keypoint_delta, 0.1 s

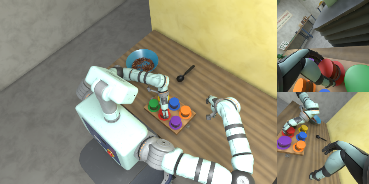R 224 1038 543, -1 100 0, -17 0 99, 68, tips 13 -1 105, 18 80 105, 3 80 105. L -9 1220 640, 0 100 0, -16 0 99, 62, tips 12 -2 105, 18 -76 106, 3 -76 105. Base. Camera 1292, -11 83 54, 99 13 0

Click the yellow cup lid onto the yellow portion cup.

R500500500499500504500500495t500500500i500500500m500500500 L500500500499500506501500494t500503500i500497500m500497500 B500500500
